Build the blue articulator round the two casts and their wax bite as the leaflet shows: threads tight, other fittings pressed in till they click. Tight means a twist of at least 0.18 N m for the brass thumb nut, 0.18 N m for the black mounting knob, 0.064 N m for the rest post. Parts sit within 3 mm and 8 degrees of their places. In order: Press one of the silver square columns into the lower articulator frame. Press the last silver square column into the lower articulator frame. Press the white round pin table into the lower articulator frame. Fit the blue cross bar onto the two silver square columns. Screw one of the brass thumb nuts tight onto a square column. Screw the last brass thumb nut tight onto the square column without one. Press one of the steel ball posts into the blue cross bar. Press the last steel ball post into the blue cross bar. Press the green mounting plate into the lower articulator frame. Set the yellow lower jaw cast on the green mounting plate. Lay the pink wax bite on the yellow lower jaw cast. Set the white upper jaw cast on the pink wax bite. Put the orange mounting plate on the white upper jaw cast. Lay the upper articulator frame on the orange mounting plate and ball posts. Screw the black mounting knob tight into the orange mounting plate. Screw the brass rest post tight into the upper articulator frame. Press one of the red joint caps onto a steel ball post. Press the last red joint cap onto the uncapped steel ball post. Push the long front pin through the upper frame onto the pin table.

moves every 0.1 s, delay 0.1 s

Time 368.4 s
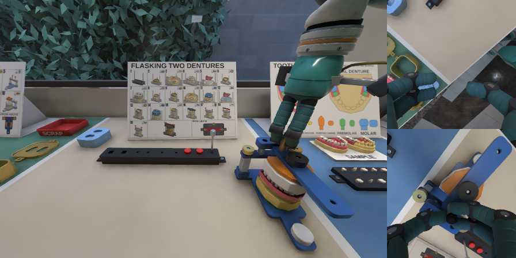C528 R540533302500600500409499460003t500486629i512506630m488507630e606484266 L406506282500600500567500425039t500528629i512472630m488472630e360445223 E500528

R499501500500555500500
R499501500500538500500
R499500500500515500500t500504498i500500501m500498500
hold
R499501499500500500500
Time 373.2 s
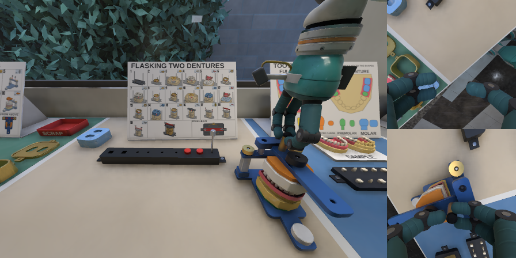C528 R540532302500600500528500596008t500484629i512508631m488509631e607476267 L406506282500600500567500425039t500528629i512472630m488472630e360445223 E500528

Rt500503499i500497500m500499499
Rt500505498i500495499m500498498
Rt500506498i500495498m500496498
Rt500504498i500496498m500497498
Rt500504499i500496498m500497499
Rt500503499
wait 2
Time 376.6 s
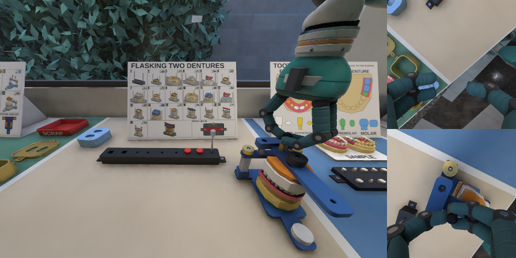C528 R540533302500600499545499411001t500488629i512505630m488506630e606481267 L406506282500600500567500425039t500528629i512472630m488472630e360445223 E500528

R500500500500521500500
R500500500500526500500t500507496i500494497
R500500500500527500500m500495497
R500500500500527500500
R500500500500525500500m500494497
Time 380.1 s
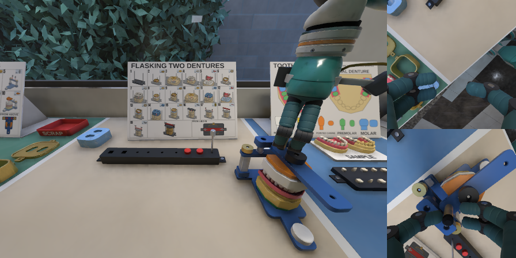C528 R540533302499600500443499418027t500480630i512524630m488523630e606483266 L406506282500600500567500425039t500528629i512472630m488472630e360445223 E500528

Ri500495501m500496500
hold
hold
R500486500m500499500
R496474502t500496500i500503500m500503500
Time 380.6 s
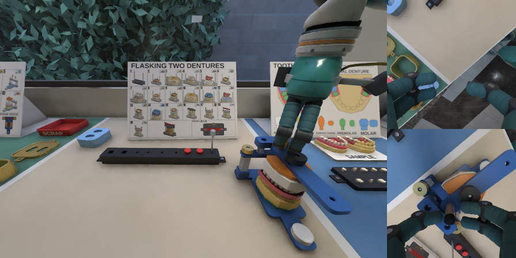C528 R540532302499600500443499418023t500480630i512520631m488520631e606482267 L406506282500600500567500425039t500528629i512472630m488472630e360445223 E500528

R479474510501497500500
R461484518500494500500
R449492524500492500500
R444497526500491500500
R443500526501491500500
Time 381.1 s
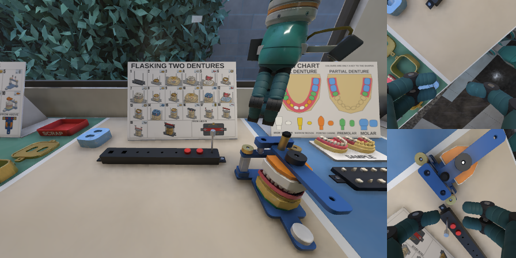C528 R523523310499600500451499413030t500476630i512523631m488523631e586479279 L406506282500600500567500425039t500528629i512472630m488472630e360445223 E500528

R444502526501491500500t500504500i500496500m500496500
R446511526501491500500t500504499i500498499m500498499
R451523523501491500500t500505498i500497498m500498499
R464537517502492500500t500502499i500499499
R478545511502493500500t500498500i500502500m500502500
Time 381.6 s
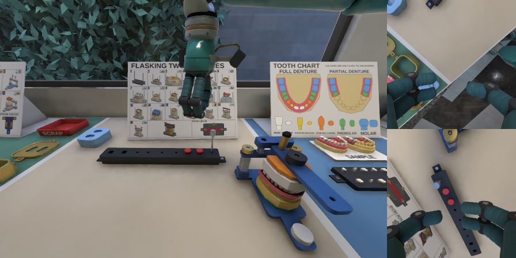C528 R494529323500600499467499406023t500480628i512520630m488520630e557480286 L406506282500600500567500425039t500528629i512472630m488472630e360445223 E500528

R491544505501493500500t500496501i500503501m500503501
R498536502501495500500t500496501
R500520501501497501500
R500507500
hold
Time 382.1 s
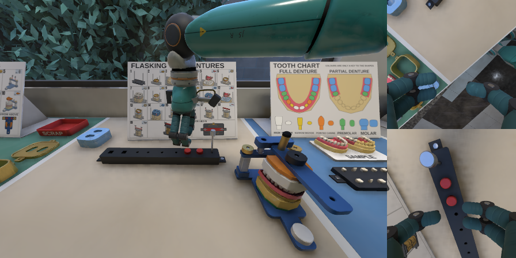C528 R490547325500600500475500403029t500476629i512522630m488523631e554487284 L406506282500600500567500425039t500528629i512472630m488472630e360445223 E500528

hold
R502513500
R503525500499500499500
R502526500
R501518501
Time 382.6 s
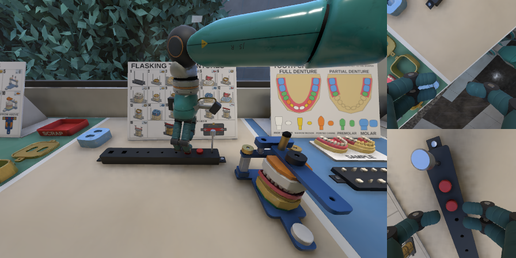C528 R491554325501600499475499403029t500476629i512522630m488523631e553490283 L406506282500600500567500425039t500528629i512472630m488472630e360445223 E500528

R500510500
hold
hold
Rt500506500i500496500m500496500
Rt500507500i500495500m500495500
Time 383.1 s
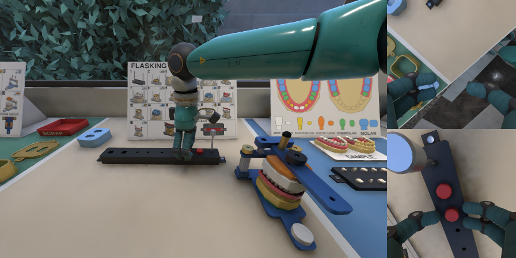C528 R491557325500600500475500403028t500477629i512522630m488522631e552492283 L406506282500600500567500425039t500528629i512472630m488472630e360445223 E500528

Ri500495500m500495500
Ri500495500m500495500
Ri500495500m500495500
Rt500502500i500495500m500495500
Rt500503500i500495500m500495500
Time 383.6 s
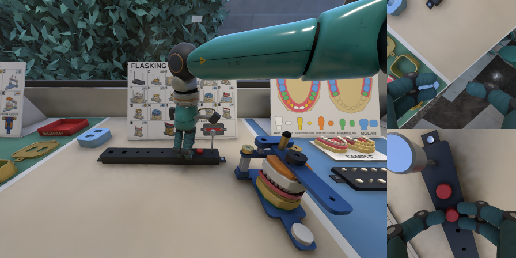C528 R491557325500600499475500403014t500483630i512514630m488515631e552492283 L406506282500600500567500425039t500528629i512472630m488472630e360445223 E500528

Rt500501500i500495500m500498500
Rt500498500i500495500m500500499
R500501500i500495500m500500499
Ri500495500
Rt500503499i500499499m500498499
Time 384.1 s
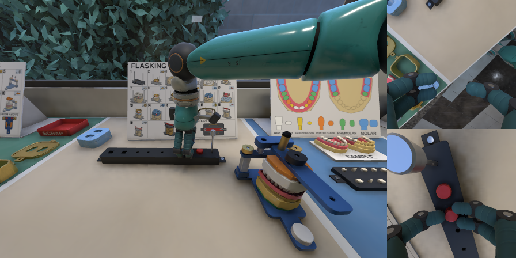C528 R491557325500600499475500403012t500482630i512508631m488514631e552492283 L406506282500600500567500425039t500528629i512472630m488472630e360445223 E500528

Rt500505498i500498498m500497499
Rt500505498m500497499
Ri500497499m500496499
Rt500504498
Rt500505498i500497499m500495498
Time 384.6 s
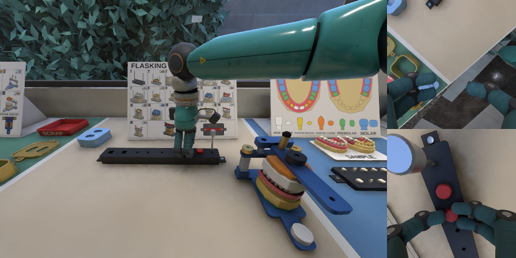C528 R491557325500600500475500403010t500484630i512508630m488514631e552492283 L406506282500600500567500425039t500528629i512472630m488472630e360445223 E500528

Rt500506497i500496498m500494497
hold
Rt500507497i500495498m500493497
Rt500507496i500495497
hold
Rt500508496i500494497m500492496
hold
R500499500t500509495i500494497m500490495
R500490500500501500500
R500478500500503500500t500511494i500493496
R500463500500509500500i500493497
R502452499500516500500
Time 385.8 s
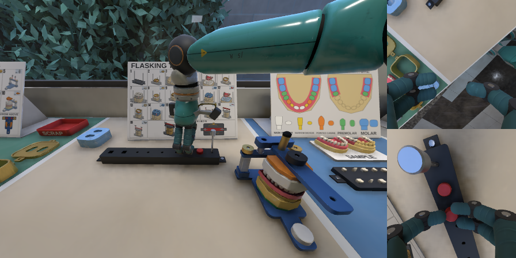C528 R491548325500600500469500405009t500484630i512507630m488514631e554487284 L406506282500600500567500425039t500528629i512472630m488472630e360445223 E500528

R513447495500521500500t500510494m500489494
R526450490500524501500t500511494i500493496
R541464484499525501500t500512493i500492495m500488493
R552480479499524500500t500513492i500491495m500487493
R558492477499524500500t500514491m500486492
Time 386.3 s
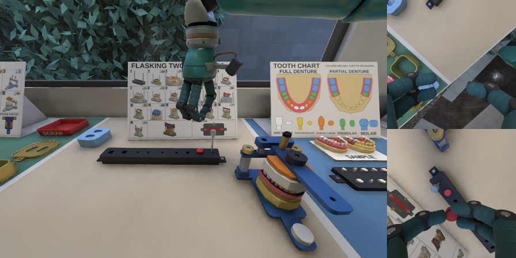C528 R508526318500600501432500426009t500485630i512507631m488514631e574479283 L406506282500600500567500425039t500528629i512472630m488472630e360445223 E500528

R558499477499523500500e559494481
R553504479499521500500e552493479
R545507482498519500500e542498479
R528513488498512500500t500513492i500492495m500487492
R514517494499506499500t500510494i500494497m500489494
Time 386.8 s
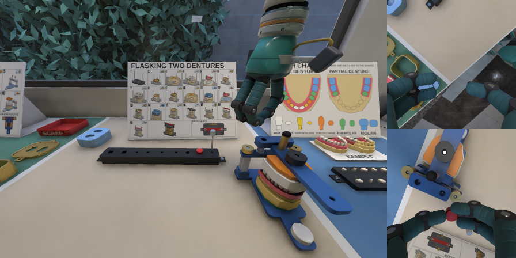C528 R532527309499600500411499454009t500485630i512507631m488514631e599479273 L406506282500600500567500425039t500528629i512472630m488472630e360445223 E500528

R505512498
R501505500500501500500i500496498
Rm500489493
R500500500
hold
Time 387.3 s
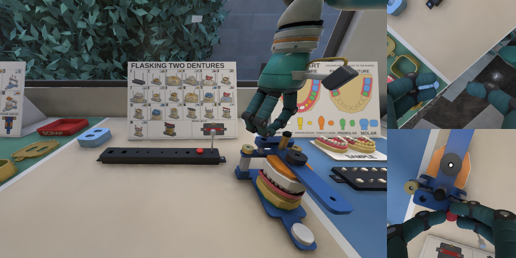C528 R534531308500600500410500457008t500485630i512506630m488514631e600480272 L406505282500600500567500425039t500528629i512472630m488472630e360445223 E500528

R500501501500500499500
R501503501
R501504501500500499500
R501505501500500499500
R500505501i500497499m500488493
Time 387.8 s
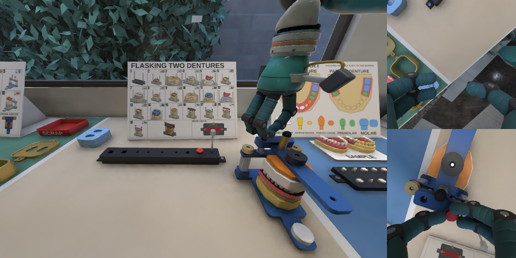C528 R534533309501600500410501457008t500485630i512506630m488514631e599481272 L406505282500600500567500425039t500528629i512472630m488472630e360445223 E500528

R500505500
R500505500
R500506500t500511493m500487492
R500507500500500499500t500512492i500495498
R501506500t500510494i500497500m500488493
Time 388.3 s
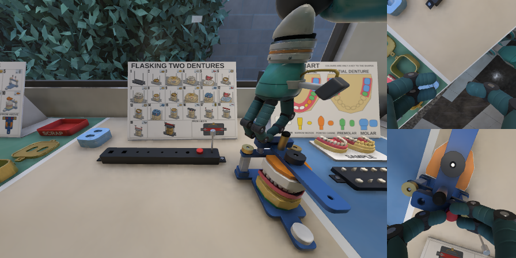C528 R534535309502600500410502457008t500485630i512506630m488514631e599482272 L406506282500600500567500425039t500528629i512472630m488472630e360445224 E500528

Rt500512493i500496499m500487492
R501505501500500500500t500513492m500486491
R501505501t500514491i500494498m500485491
hold
R500500501m500485490
Ri500495498
hold
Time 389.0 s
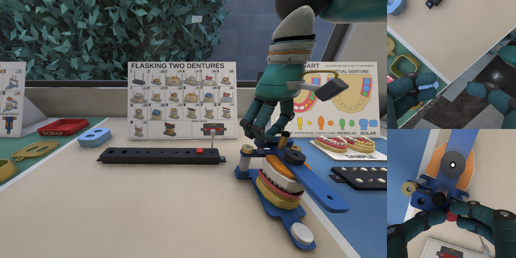C528 R534535309502600500410502457008t500485630i512506630m488514631e599482273 L406506282500600500567500425039t500528629i512472630m488472630e360445224 E500528

hold
R500500500
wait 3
Ri500495499m500486492
Rt500507496i500498499m500492496
Rt500499500i500500499m500500499
Rt500498500i500502500m500502500
Rt500497500i500503500m500503500
Rt500495500i500505500m500505500
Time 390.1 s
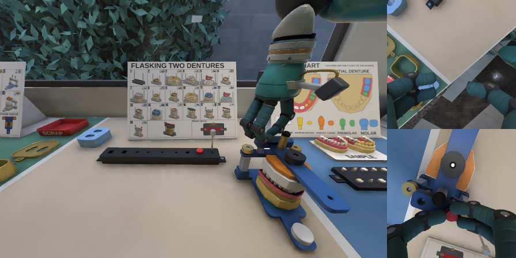C528 R534535309502600500410502457010t500484630i512507630m488515631e599482272 L406505282500600500567500425039t500528629i512472630m488472630e360445223 E500528

Rt500492500i500514500m500509500
Rt500494500m500506500
Rt500497500i500510501m500503500
hold
hold
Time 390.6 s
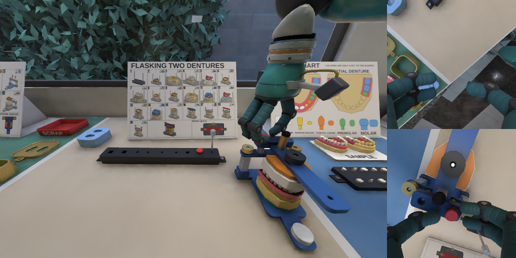C528 R534535309502600500410502457028t500476630i512520630m488522631e599482272 L406505282500600500567500425039t500528629i512472630m488472630e360445223 E500528

Rt500501500i500501500
hold
R500493500t500499500i500501500m500501500
R500481500t500499500i500501500
R500465501
R500451501
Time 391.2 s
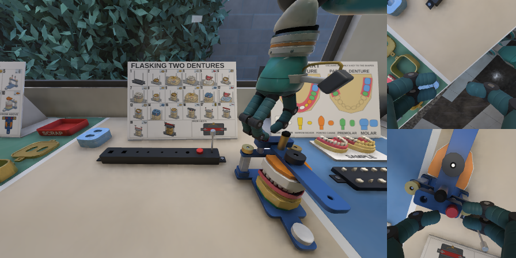C528 R534527309502600500410502457030t500476630i512522631m488523631e599478273 L406505282500600500567500425039t500528629i512472630m488472630e360445223 E500528

R500441501e499458504
R500437501e499445501
R495438503500499500500e493443501
R487443506499496501500e484452503
R472459514499490501500e470464510
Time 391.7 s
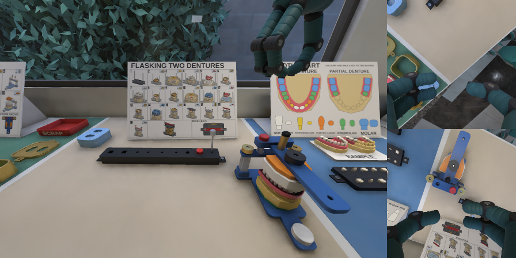C528 R532495310502600500411502454030t500476630i512523631m488523631e595452274 L406506282500600500567500425039t500528629i512472630m488472630e360445223 E500528

R455479522500483501500e454480518
R445496527500478500500
R442501528500476500500
R451515524501478501500
R464534517501481501500
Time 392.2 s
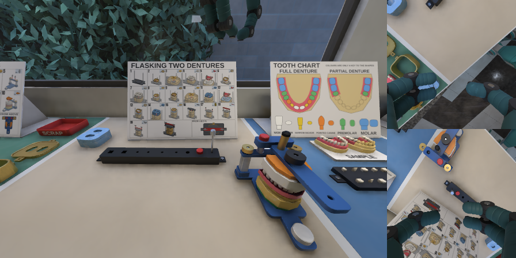C528 R507490322501600499432500427030t500476630i512523631m488523631e567448284 L406506282500600500567500425039t500528629i512472630m488472630e360445223 E500528

R481552510501487501500
R493561504
R500564500
R501564499
R500562499
